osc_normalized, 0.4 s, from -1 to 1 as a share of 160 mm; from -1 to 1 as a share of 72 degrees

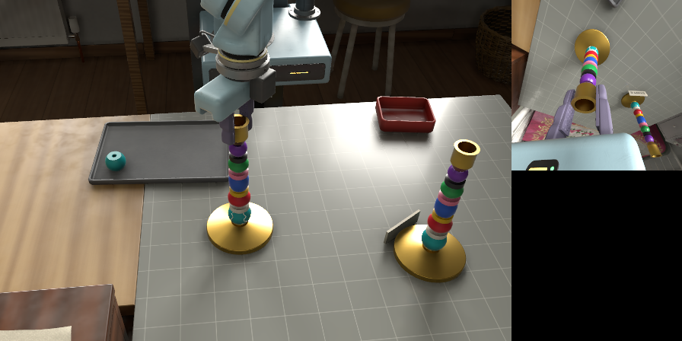R 703 -48 212, 0 0 -100, -75 66 0, 29. Camera 1293 -91 656, -74 8 -67, 10 100 0

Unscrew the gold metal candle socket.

[-0.017, -0.065, 0.002, 0.004, 0.002, 0.611, 1.00]
